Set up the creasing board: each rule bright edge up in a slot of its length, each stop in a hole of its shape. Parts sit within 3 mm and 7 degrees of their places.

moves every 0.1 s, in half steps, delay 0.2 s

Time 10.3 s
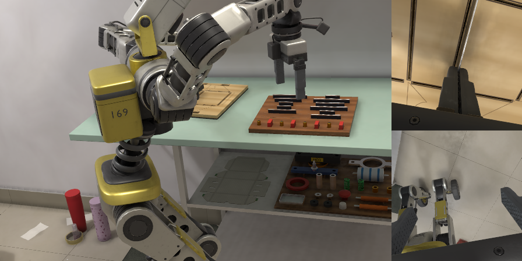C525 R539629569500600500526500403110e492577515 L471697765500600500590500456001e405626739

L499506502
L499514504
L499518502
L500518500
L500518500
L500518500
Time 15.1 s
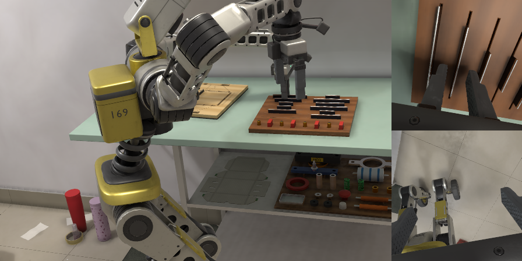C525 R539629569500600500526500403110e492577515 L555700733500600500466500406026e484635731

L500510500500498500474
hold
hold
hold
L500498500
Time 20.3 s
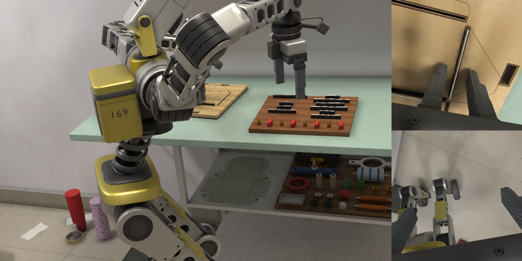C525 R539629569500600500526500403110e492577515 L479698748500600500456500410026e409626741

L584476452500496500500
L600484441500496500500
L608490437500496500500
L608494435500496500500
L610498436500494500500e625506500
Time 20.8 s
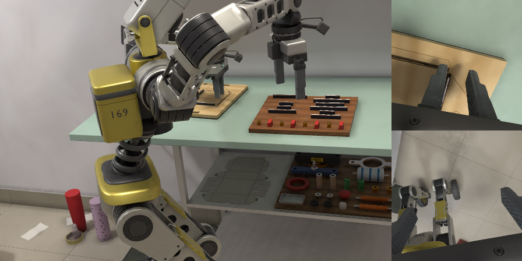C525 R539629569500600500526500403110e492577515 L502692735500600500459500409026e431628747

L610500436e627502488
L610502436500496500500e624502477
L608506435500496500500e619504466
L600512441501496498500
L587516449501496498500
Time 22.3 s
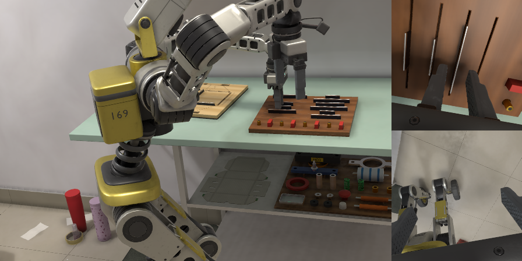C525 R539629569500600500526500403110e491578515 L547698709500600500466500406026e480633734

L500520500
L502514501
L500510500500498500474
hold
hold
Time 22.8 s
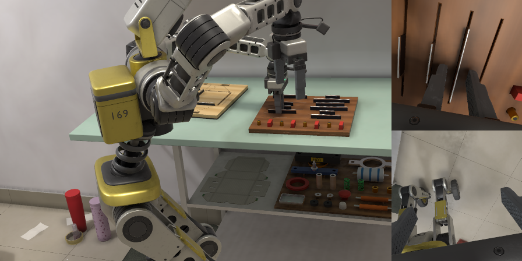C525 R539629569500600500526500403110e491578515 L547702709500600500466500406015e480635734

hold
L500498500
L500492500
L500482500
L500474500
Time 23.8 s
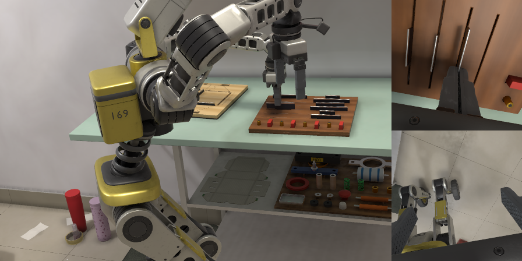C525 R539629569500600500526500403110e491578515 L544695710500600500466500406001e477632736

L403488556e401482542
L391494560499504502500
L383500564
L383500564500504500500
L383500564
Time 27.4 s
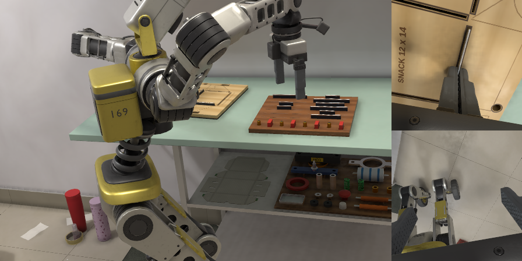C525 R539629569500600500526500403110e492577515 L435703769500600500456500410001e384625724

L500502500500500500525
hold
hold
L500500500
L500494500
L500486500
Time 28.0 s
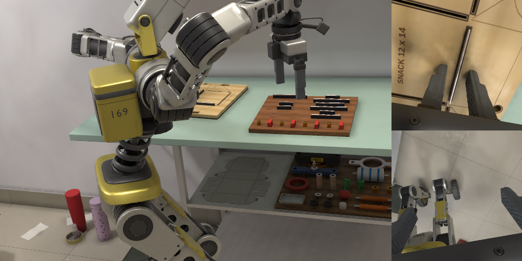C525 R539629569500600500526500403110e492577515 L435703769500600500456500410026e385625724

L506476496
L518466491
L537462483
L562468473500498500500e519504519
L585476461
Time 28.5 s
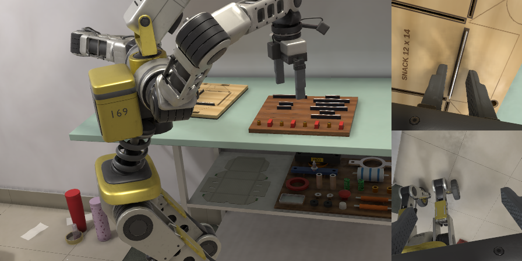C525 R539629569500600500526500403110e492577515 L438697768500600500456500410026e385624724

L600482456500496500500
L605488451
L608496450500498500500
L608500448500498500500
L610500449498496499500
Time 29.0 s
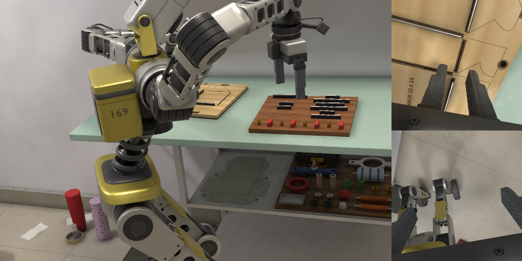C525 R539629569500600500526500403110e492577515 L463692757500600500458500409026e398625735

L610500451
L608500450500496500500
L608500450
L608500450501498498500
L608500450499498497500
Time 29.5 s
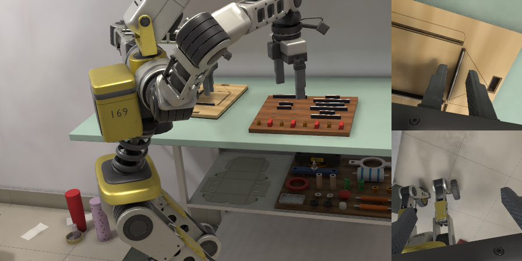C525 R539629569500600500526500403110e492577515 L492692743499600500461500408026e424627746

L608500450500496500500
L608500450500496500500e616504493
L610500451e613498484
L610500451501498498500
L608506448
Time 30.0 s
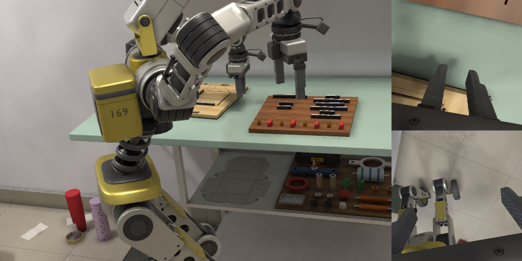C525 R539629569500600500526500403110e492578515 L521692730499600500464500407026e455629745

L601512452500498500500
L583516461500496500500
L563518471
L542518483
L522514491
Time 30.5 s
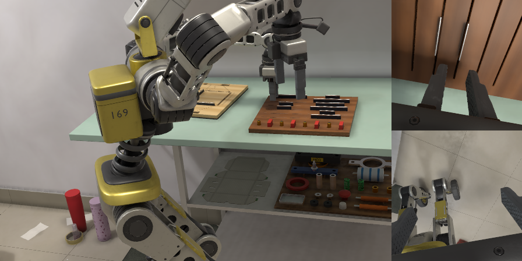C525 R539629569500600500526500403110e491578515 L547695718499600500466500406026e480632734

hold
hold
hold
hold
L500508500
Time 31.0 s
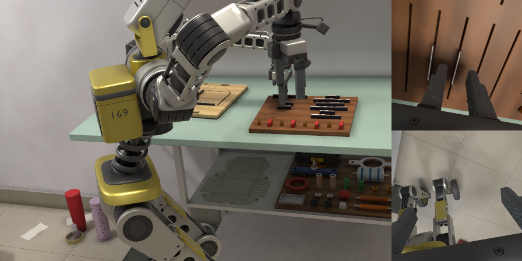C525 R539629569500600500526500403110e491578515 L551697716499600500466500406026e482633733

L500518500
L499522502
L501520503
L500516500
L501510498500500500474
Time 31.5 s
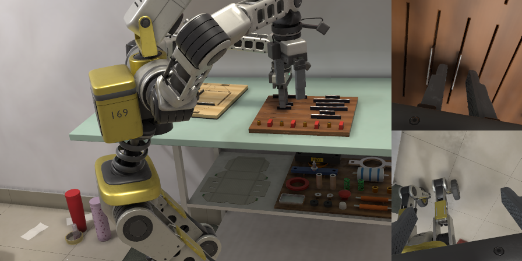C525 R539629569500600500526500403110e492578515 L551701716499600500466500406026e482635732

hold
L500500500
hold
L500498500
L500492500
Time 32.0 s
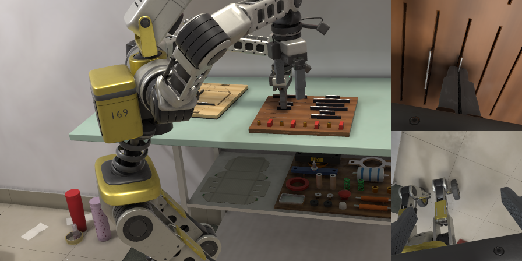C525 R539629569500600500526500403110e492578515 L552702716499600500466500406001e483635732

L500482500
L500474500e497484503
L497472501e492480506
L487472506
L475474513500500500500
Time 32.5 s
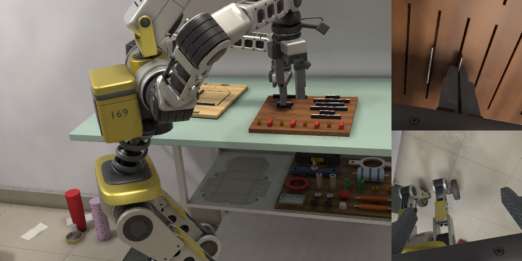C525 R539629569500600500526500403110e492577515 L551697716500600500466500406001e482632733

L451480521498502499500
L428484532500504500500
L407488543500504500500
L395492549500504500500
L390498551
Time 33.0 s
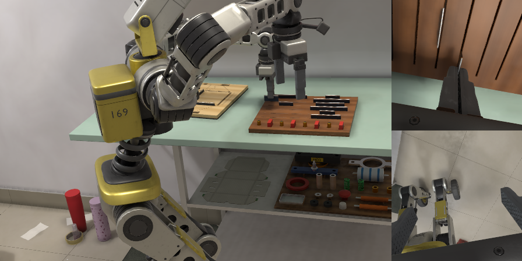C525 R539629569500600500526500403110e492577515 L536692723500600500464500407001e467630742

L390500549500504500500
L390502549
L390502549499504502500
L390500549
L390500549499504502500
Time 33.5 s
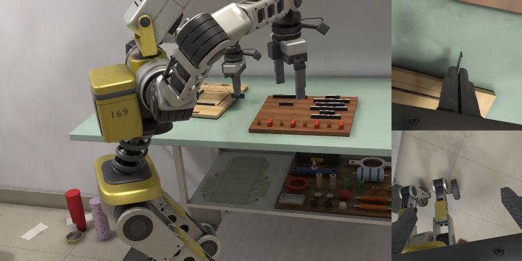C525 R539629569500600500526500403110e492577515 L506692737500600500461500408001e435629747

L390500549
L392500550500504500500e396494469
L392502552e401498462
L392506550499504502500e411498457
L406508542
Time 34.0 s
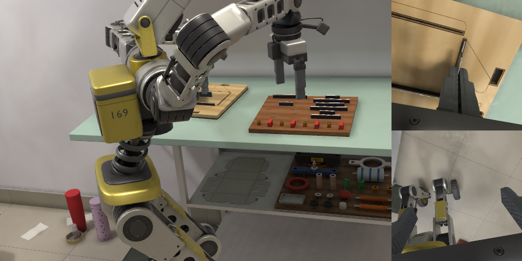C525 R539629569500600500526500403110e492578515 L477692750501600500458500409001e406626739

L425510534500502500500
L447510524502502501500
L468510514
L487512506
L497514503
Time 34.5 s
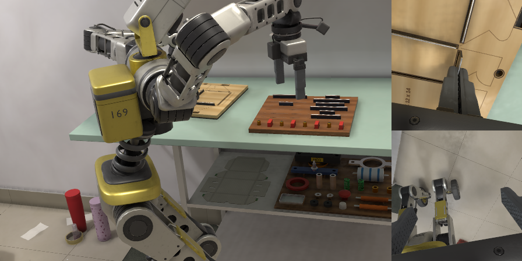C525 R539629569500600500526500403110e492577515 L459695758500600500456500410001e393625731

hold
L500502500
hold
hold
L500506500
L500514500
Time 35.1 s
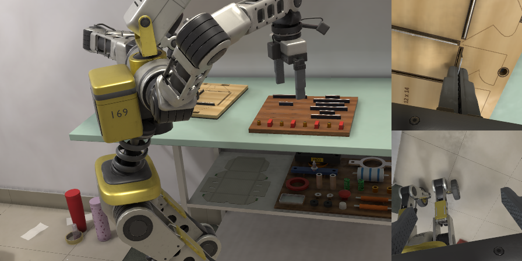C525 R539629569500600500526500403110e492577515 L458697758500600500456500410001e393625732

L500518500
L501518498
L499518497
L500518500
L500516500
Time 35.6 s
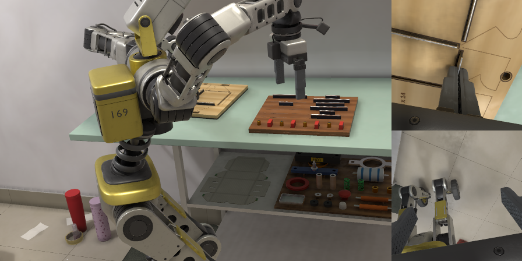C525 R539629569500600500526500403110e492577515 L458701758500600501456500410001e394625732

L500510500
L500504500
hold
hold
L500502500498500499525
hold
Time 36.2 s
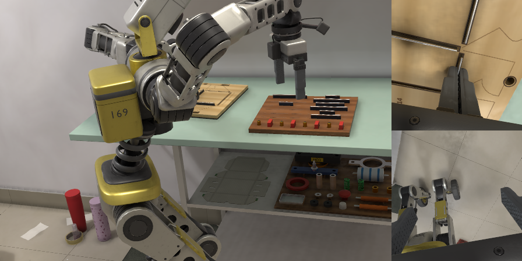C525 R539629569500600500526500403110e492577515 L458703758500600500456500410001e395625733

hold
hold
L500494500
L500486500
L505476497e495508496
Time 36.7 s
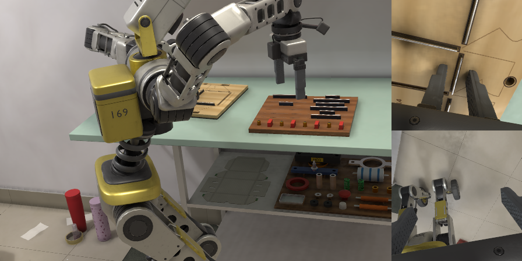C525 R539629569500600500526500403110e492577515 L458703758500600500456500410026e395625733

L519466494
L539462486
L565466478500498500500
L589476469500496500500
L605484464500496500500
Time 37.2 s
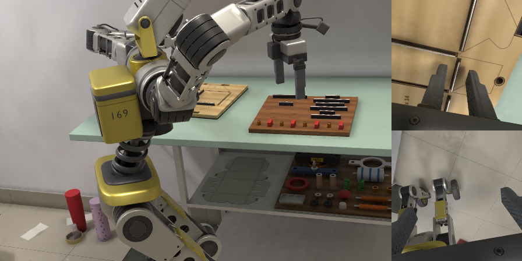C525 R539629569500600500526500403110e491578515 L466695755500600500457500410026e398626735

L610490461500496500500
L613494460500496500500
L613498460
L613500460500496500500e612506523
L613500460e614500513
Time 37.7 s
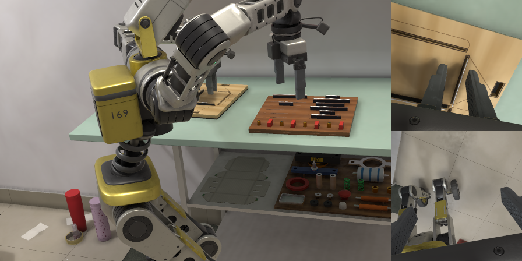C525 R539629569500600500526500403110e491578515 L496692745500600500460500408026e424628746

L615500461501496498500
L613500458
L613500458500498500500
L613502460500496500500
L613508460
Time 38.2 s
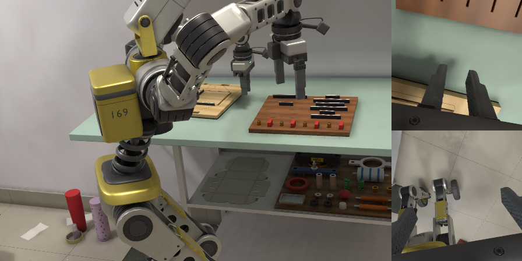C525 R539629569500600500526500403110e492577515 L526692734499600500463500407026e456629745

L603512463501498498500e597504457
L589516469501498498500
L567516476501496498500
L543520485
L523514493
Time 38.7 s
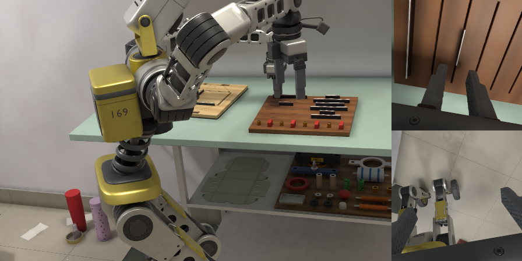C525 R539629569500600500526500403110e492577515 L551695725499600500466499406026e481631734

L509506499
hold
hold
L499508502
L499518502
L500522500
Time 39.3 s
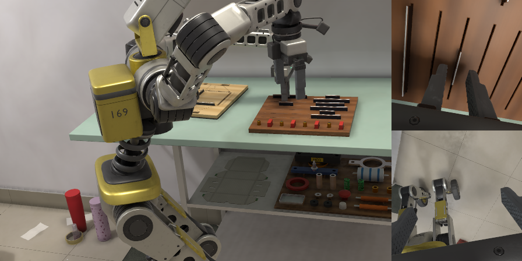C525 R539629569500600500526500403110e492577515 L555697724500600500466500406026e483633732

L500520500
L500514500
L500510500500500500474
hold
hold
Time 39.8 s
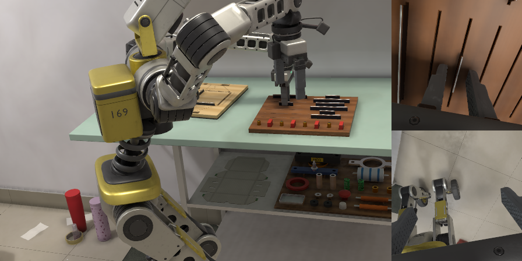C525 R539629569500600500526500403110e492577515 L555702725500600500466500406024e484635731

hold
L500498500
L500492500
L500482500
L500474500
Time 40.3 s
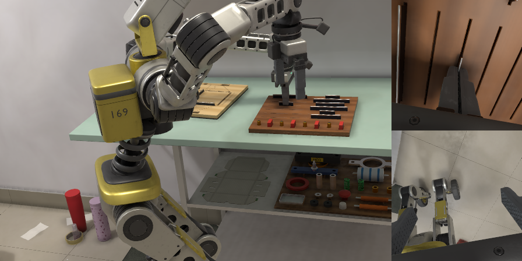C525 R539629569500600500526500403110e492577515 L555702725500600500466500406001e484635731

L497472501
L488472504
L473474510
L446480522500502500500
L420484532e423486546
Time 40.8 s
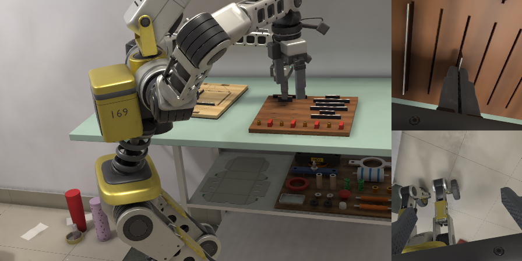C525 R539629569500600500526500403110e492577515 L553695725500600500466500406001e480632734

L400490540500502500500e401486549
L388494544500504500500e392488544
L383498547
L383500547499502502500
L383500547499502502500
